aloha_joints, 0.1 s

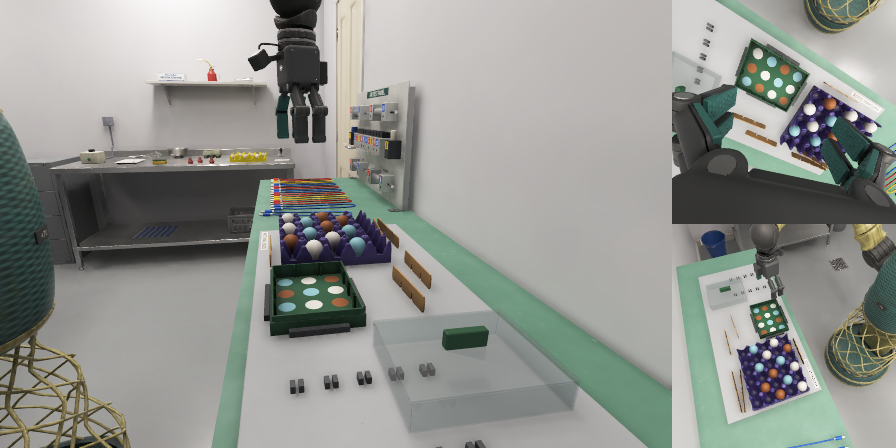R joints 152 36 38 100 -45 -80 36, 695 -247 312, 0 0 -100, -1 100 0, 111. Torso joints 544. Base. Camera 521 -870 355, 35 89 -30, 93 -36 0
[2.659, 0.632, 0.655, 1.748, -0.787, -1.394, 0.628, 0.99, 0.544, 0.000, 0.000, 0.000]

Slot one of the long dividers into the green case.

[2.574, 0.578, 0.712, 1.641, -0.785, -1.414, 0.499, 0.64, 0.545, 0.000, 0.000, 0.000]
